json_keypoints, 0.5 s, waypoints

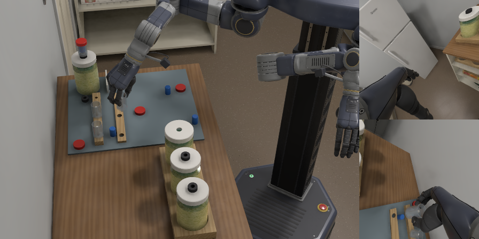R 523 -441 1054, -1 -22 -98, 100 -6 0, 27, tips 15 25 124, 24 66 125, 6 67 125, -10 43 56, -22 42 51. L 355 237 1084, 0 0 -100, -94 -34 0, 96, tips 15 12 123, 21 -106 124, 4 -106 125, -13 -107 122, -28 -104 102. Base. Camera 1526 430 2158, -62 -40 -67, -54 84 0
{"right": {"points": [524.6, -414.2, 1171.3, 499.5, -439.4, 1054.3, 546.3, -442.3, 1054.3], "thumb": [14.7, 24.6, 124.3], "index": [23.9, 66.2, 125.4], "middle": [5.6, 66.7, 124.8], "ring": [-9.8, 43.1, 55.7], "little": [-21.7, 41.8, 51.0]}, "left": {"points": [356.0, 237.0, 1203.6, 300.9, 217.4, 1083.8, 410.0, 256.9, 1083.3], "thumb": [15.1, 12.0, 123.1], "index": [21.1, -105.7, 124.2], "middle": [4.0, -106.2, 125.3], "ring": [-12.5, -106.9, 121.5], "little": [-28.1, -104.4, 102.2]}, "base": [0.0, 0.0, 0.000]}

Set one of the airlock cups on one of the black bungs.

{"right": {"points": [578.6, -303.4, 1201.3, 560.2, -328.4, 1084.3, 593.0, -331.0, 1084.3], "thumb": [16.7, 42.7, 119.3], "index": [22.3, 56.0, 122.4], "middle": [5.6, 59.1, 122.0], "ring": [-9.9, 43.2, 55.5], "little": [-21.2, 41.0, 51.3]}, "left": {"points": [355.8, 236.5, 1203.6, 300.8, 217.3, 1083.8, 409.8, 256.8, 1083.5]}, "base": [0.2, 0.1, 0.000]}
